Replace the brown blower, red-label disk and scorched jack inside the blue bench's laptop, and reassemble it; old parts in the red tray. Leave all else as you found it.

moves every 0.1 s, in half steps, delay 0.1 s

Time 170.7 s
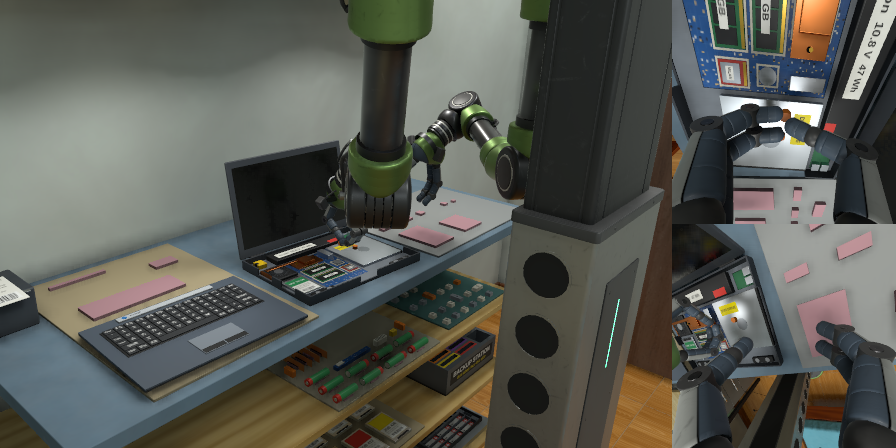C521 R545618607468595494580530553070t500456646i512543647m488543647e590582535 L504638581500600500431500572000t500509629i512490632m488494630e516577481

L432508459
L444510467501500503500
L466510478
L483508489
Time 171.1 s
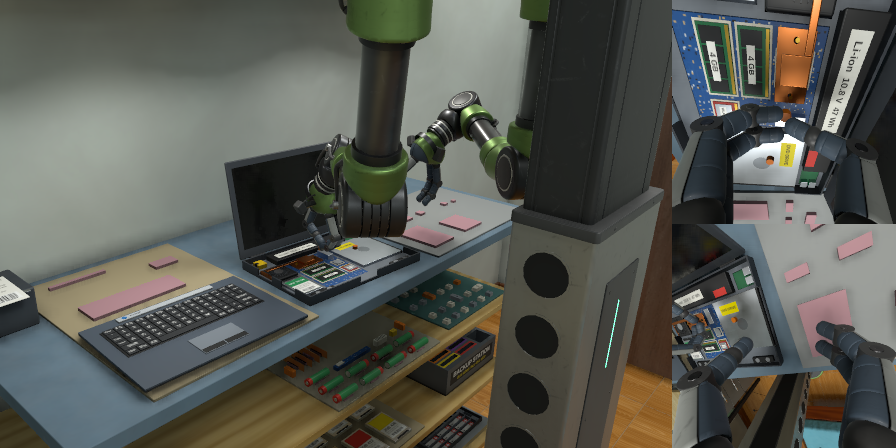C521 R544618607469595494580530553070t500456646i512543647m488543647e590582535 L493639575501600500432500573000t500509629i512490632m488494630e514579476

L495506496
L501504498
L501502498
hold
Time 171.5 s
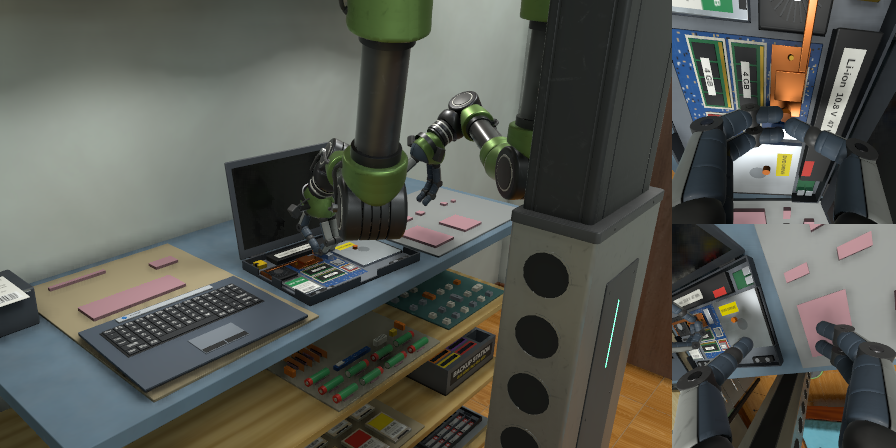C521 R544618607469595494580530553070t500456646i512543647m488543647e590582535 L490641574500600500432500573000t500509629i512490632m488494630e513579475

hold
hold
L501502498
hold
L501504498
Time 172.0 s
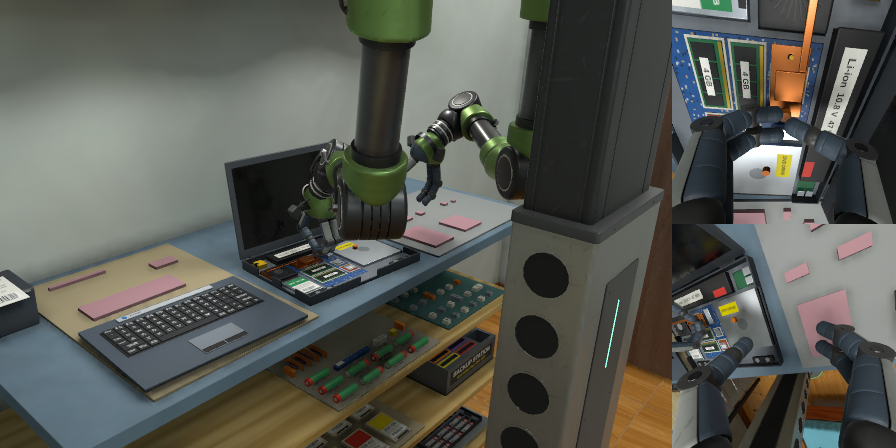C521 R544618607469595494580530553070t500456646i512543647m488543647e590582535 L491641574500600500432500573000t500509629i512490632m488494630e513579475

L501504498
L500504500
hold
L500502500
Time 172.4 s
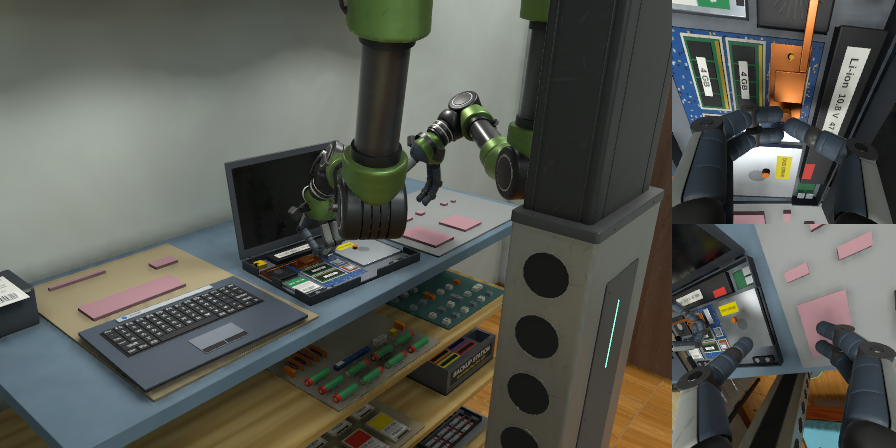C521 R544618607469595494580530553070t500456646i512543647m488543647e590582535 L491642574500600500432500573000t500509629i512490632m488494630e513579475

L501500496
hold
L502500494
L501500496
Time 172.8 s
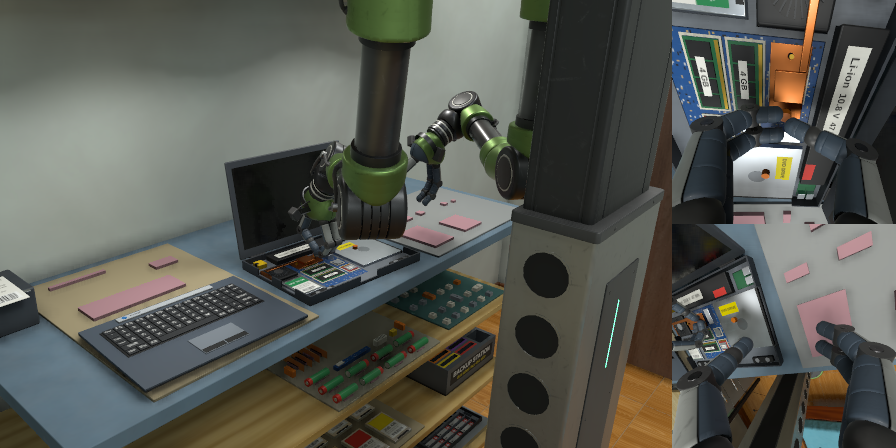C521 R544618607469595494580530553070t500456646i512543647m488543647e590582535 L491642574500600500432500573000t500509629i512490632m488494630e513579475

L501500498
L498500499499500497500
hold
hold
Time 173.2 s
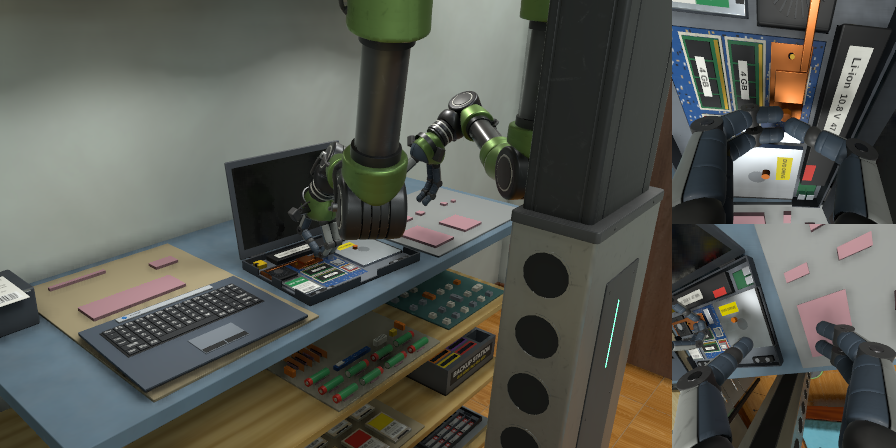C521 R544618607469595494580530553070t500456646i512543647m488543647e590582535 L491643574500600500432500573000t500509630i512491632m488494630e513579475

L501500498
L501500496
hold
hold
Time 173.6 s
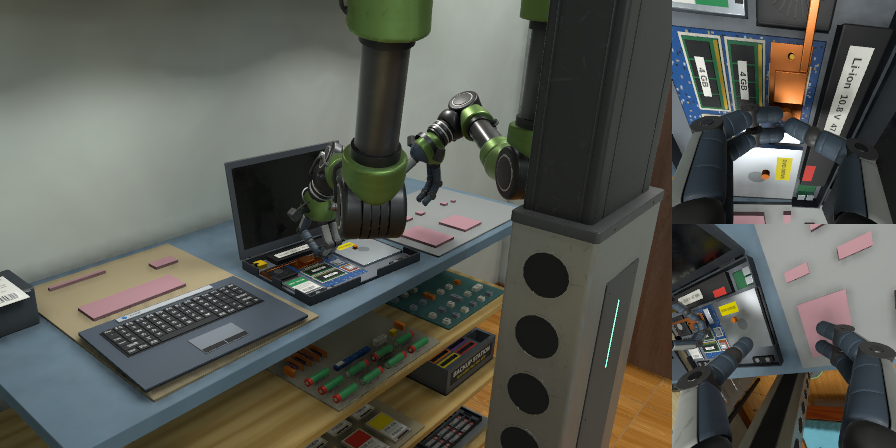C521 R544618607469595494580530553070t500456646i512543647m488543647e590582535 L491643574501600500432501573000t500509630i512491632m488494630e513579476

hold
L499500497
L498500499
hold
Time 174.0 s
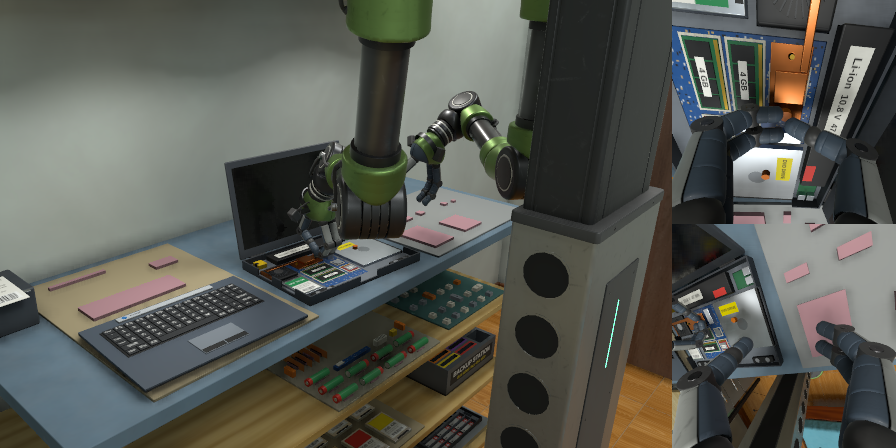C521 R544618607469595494580530553070t500456646i512543647m488543647e590582535 L491643574501600500432501573000t500509630i512491632m488494630e513579476

L501500498
hold
hold
hold
